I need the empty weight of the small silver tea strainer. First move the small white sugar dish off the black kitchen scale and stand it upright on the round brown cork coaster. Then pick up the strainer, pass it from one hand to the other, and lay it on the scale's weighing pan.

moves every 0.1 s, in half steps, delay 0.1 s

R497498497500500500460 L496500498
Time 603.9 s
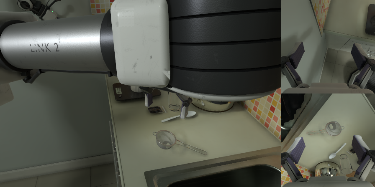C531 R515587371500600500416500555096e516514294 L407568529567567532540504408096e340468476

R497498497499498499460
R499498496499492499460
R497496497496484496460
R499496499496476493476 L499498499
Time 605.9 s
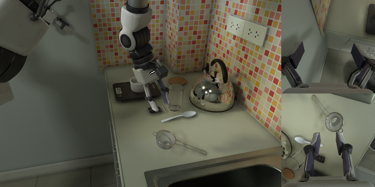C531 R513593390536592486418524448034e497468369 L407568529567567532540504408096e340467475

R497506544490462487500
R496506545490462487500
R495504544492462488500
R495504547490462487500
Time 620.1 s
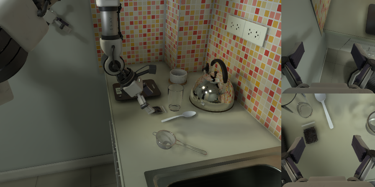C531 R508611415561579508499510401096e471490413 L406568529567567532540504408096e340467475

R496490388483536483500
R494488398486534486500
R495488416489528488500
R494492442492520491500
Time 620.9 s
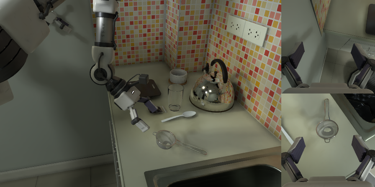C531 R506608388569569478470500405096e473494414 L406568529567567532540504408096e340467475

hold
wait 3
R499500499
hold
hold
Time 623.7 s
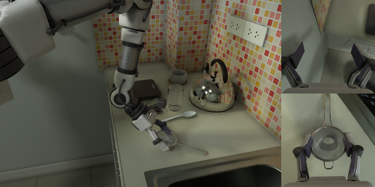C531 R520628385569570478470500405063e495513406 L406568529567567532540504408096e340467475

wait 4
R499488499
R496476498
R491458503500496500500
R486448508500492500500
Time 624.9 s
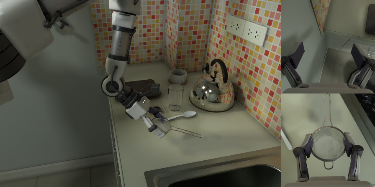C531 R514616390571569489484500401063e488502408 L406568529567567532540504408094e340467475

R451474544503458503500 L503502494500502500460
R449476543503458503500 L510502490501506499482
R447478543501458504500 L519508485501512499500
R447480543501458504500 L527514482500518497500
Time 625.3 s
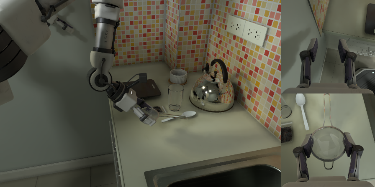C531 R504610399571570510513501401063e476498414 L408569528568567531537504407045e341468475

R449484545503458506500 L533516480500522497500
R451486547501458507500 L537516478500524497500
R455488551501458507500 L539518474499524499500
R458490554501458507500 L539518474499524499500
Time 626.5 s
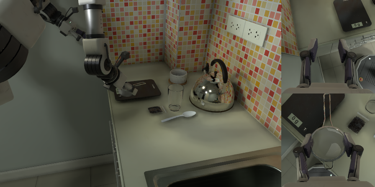C531 R484606439532574559584506446063e460489417 L430580516576565493489502401045e362481479

R501498571504458502500 L537518475499524496500
R503500564504458502500 L537518475499522496500
R504504557501456501500 L536518477499522499500
R506506550501456501500 L536516477499524499500
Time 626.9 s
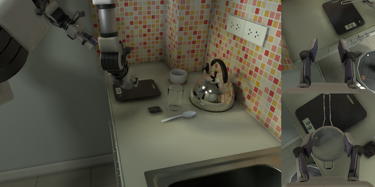C531 R484607453513573567596507473063e468488414 L438585512575563480473502404045e370488479

R507508540500458500500 L536518477499524499500
R506510533500458500500 L536518477499524499500
R504512527501458499500 L536516477500524497500
R504512524501458499500 L534516478499522496500
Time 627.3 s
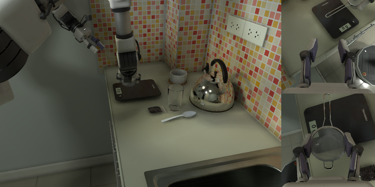C531 R485609462493573568600507503063e477491411 L446589508570563467457501410045e376496479

R504510524503458497500 L536518477497522497500
R505504526504458496500 L534518478499524499500
R501498527506460497500 L534518478499524499500
R499492528507460499500 L534518478499522499500
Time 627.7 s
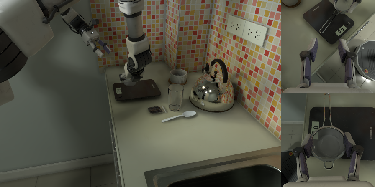C531 R485611467475572564595505532063e484497409 L454592504564562455442501418045e383506478

R495484530509460497500 L533516477499522499500
R496478528509460497500 L529514481499520499500
R497476525506462497500 L519510485499514499500
R498478518504464499500 L512506489499508499500
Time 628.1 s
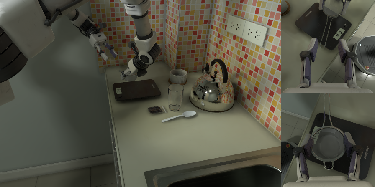C531 R485608473458570558582501557063e485500409 L461596500557561445431500428045e388518477

R497482511501474499500
R498486504501484499500
hold
hold
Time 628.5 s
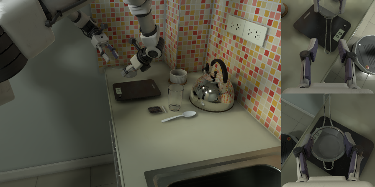C531 R485605476450570551571500570063e486502410 L462597499556560443429500430045e389522477

R499498499500500500500 L497498497
hold
hold
R497498497
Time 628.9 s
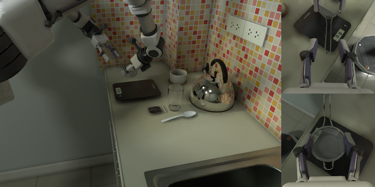C531 R485605476450570551571500570063e486502409 L462597500556560443429500429045e389522477

hold
L494496494
hold
L494496494
hold
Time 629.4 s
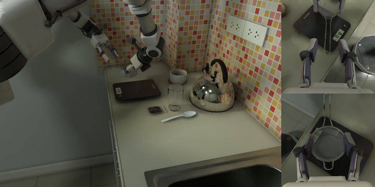C531 R485605476450570551571500570063e486502409 L462597499556560443429500429045e389522477

hold
hold
L504506490500502500500
L513516482
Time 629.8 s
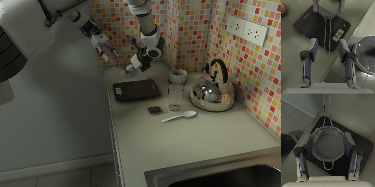C531 R485605476450570551571500570063e486502409 L462597499556560443429500429045e389521477

L525528471500502500500
L531532465500502500500
L528530468
L520522475
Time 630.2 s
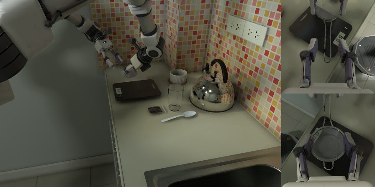C531 R485605476450570551571500570063e486502409 L467603494555560442428499431045e392527475

L512516480
L506512483
L503504489
hold
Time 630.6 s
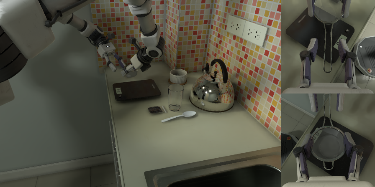C531 R485605476450570551571500570063e486502409 L470606491555560442428499431045e394531473

hold
L494498497500500500460
L494498497500500500460
L497498497500500500460
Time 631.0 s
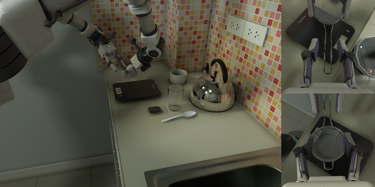C531 R485605476450570551571500570063e486502409 L471606490555560442428499431032e394531472

L497498497
hold
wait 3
R496498498500498500533
hold
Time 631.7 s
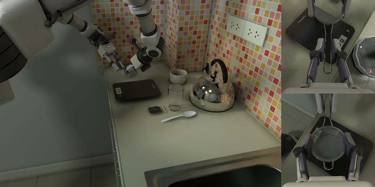C531 R485605476450570551571500570063e486502409 L471606491555560442428499431017e394532472

hold
hold
R499498499
hold
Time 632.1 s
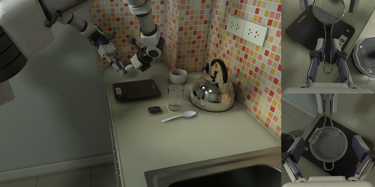C531 R485605476449570551571500571096e486502410 L471606491555561442428499431017e394532472

hold
hold
R500492494
R506484489
R515470481
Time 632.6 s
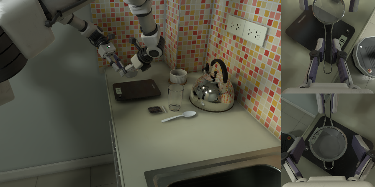C531 R485604475449570551571500571096e486502409 L471606491555561442428499431017e394532472

R525454471 L500498494500498500500
R532438464 L512502489500492500500
R532430461 L527510482500484500500
R528434465 L545520474501474499500
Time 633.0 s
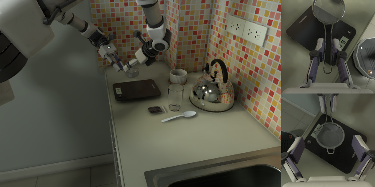C531 R491594470450569551571499570096e490495403 L473607490557560444430499428017e395532472

R522448474 L559526469501466499500
R513464482 L563534468501462499500
R506482492 L557540473501466499500
L540546481501474499500
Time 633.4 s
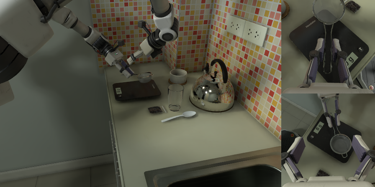C531 R496585465449569551571500570096e493487396 L485614484568561458448499415017e400531466

L520548489501484499500
L506542494501492499500
R496496498 L499530496501496499500
L497516497
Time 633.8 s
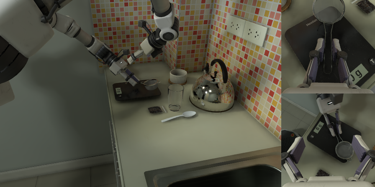C531 R496585465449570551571500571096e493486395 L490623482572561465456500410017e402539463

L496510498
hold
hold
L494500497
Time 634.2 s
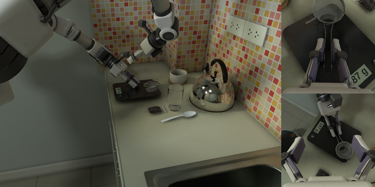C531 R496585465449570551571500571096e493486395 L490625482572560466457500410017e402543462

hold
hold
hold
hold
